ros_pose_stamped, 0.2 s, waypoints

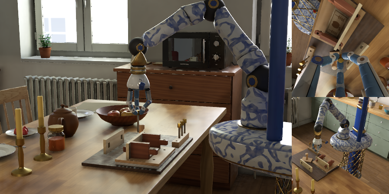R 482 193 184, 1 1 -100, 95 30 1, 10, tips 0 -12 146, 12 6 146, -12 7 146. Base. Camera -652 1617 586, 60 -78 -19, -79 -61 -1
pose: {position: {x: 0.4817, y: 0.1930, z: 0.1840}, orientation: {x: 0.591, y: 0.806, z: 0.005, w: 0.003}}
gripper: {position: 0.0098}
thumb: {thumb_x: 0.0000, thumb_y: -0.0116, thumb_z: 0.1457}
index: {index_x: 0.0115, index_y: 0.0061, index_z: 0.1458}
middle: {middle_x: -0.0122, middle_y: 0.0068, middle_z: 0.1460}
base: {forward: 0.0000, left: 0.0000, turn_left: 0.000}

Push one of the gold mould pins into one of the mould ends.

pose: {position: {x: 0.4791, y: 0.1926, z: 0.1722}, orientation: {x: 0.591, y: 0.806, z: 0.009, w: 0.006}}
gripper: {position: 0.0000}
thumb: {thumb_x: 0.0000, thumb_y: 0.0021, thumb_z: 0.1377}
index: {index_x: -0.0070, index_y: -0.0038, index_z: 0.1336}
middle: {middle_x: 0.0064, middle_y: -0.0036, middle_z: 0.1337}
base: {forward: 0.0002, left: 0.0000, turn_left: 0.000}
